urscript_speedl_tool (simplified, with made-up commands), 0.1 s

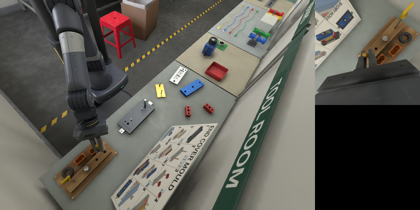R -185 628 160, 18 83 -53, -95 0 -32, 9. Base. Camera 721, 8 85 52, 100 -9 0

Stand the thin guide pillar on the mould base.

speedl(in_tool([-0.112, -0.211, -0.078, 0.36, 0.01, -0.54]), a=5)
rq_move(254)
set_base([0.000, 0.000, 0.00])
